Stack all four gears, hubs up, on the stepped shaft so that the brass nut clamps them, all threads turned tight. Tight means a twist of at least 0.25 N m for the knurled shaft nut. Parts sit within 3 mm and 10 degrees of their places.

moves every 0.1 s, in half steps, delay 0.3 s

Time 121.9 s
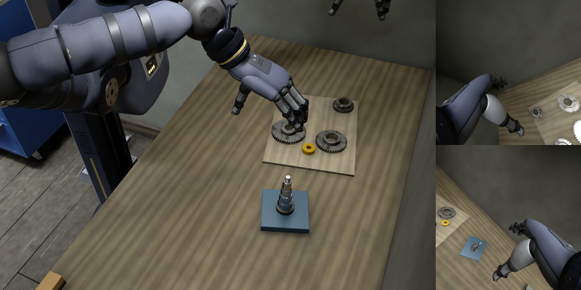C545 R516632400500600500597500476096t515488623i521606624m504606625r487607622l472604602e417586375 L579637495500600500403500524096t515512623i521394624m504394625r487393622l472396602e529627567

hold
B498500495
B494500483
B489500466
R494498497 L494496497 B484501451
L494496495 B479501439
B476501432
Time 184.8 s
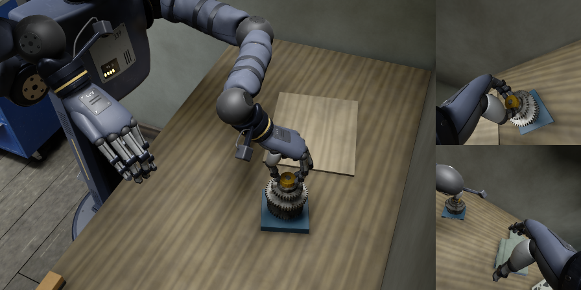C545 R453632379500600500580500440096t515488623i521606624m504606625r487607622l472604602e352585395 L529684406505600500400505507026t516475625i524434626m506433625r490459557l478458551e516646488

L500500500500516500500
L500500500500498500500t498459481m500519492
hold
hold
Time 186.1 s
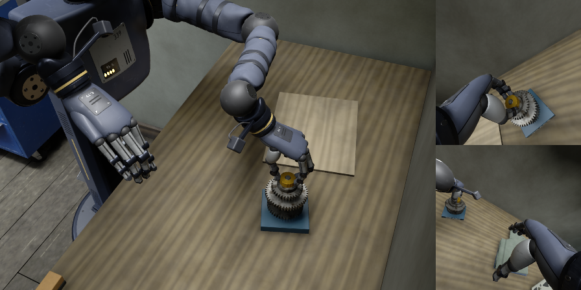C545 R453632379500600500580500440096t515488623i521606624m504606625r487607622l472604602e352585395 L529684406504600499405504530026t518475625i523433626m505434625r490457555l478458551e520647494

hold
hold
Lt494459481i498522492
hold
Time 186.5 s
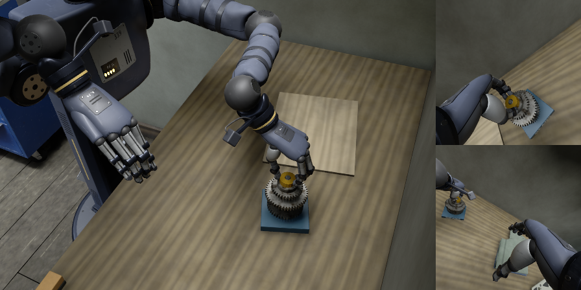C545 R453632379500600500580500440096t515488623i521606624m504606625r487607622l472604602e352585395 L529684406504600498410504543026t519475625i523433626m505434625r490457555l478458551e521647497

L500500498
L500502498
hold
hold
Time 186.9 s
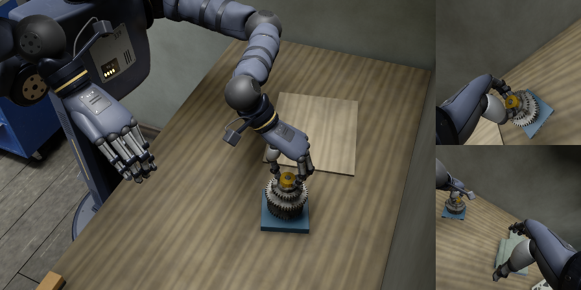C545 R453632379500600500580500440096t515488623i521606624m504606625r487607622l472604602e352585395 L529684406504600498410504543026t518475625i523433626m505434625r490457555l478458551e521647497

L500502498500512500500
L500502500500520500500t494459481
L502502500500524500500
L502502498500524500500
L500502498500516500500
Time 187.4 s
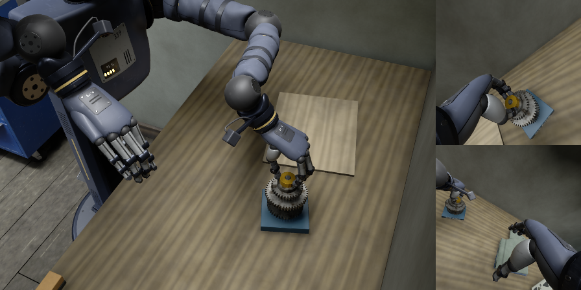C545 R453632379500600500580500440096t515488623i521606624m504606625r487607622l472604602e352585395 L529684406504600498411504545026t517475625i523433626m505434625r490457555l478458551e522647497

hold
hold
L498500496500512500500
L498500496500522500500e507496513
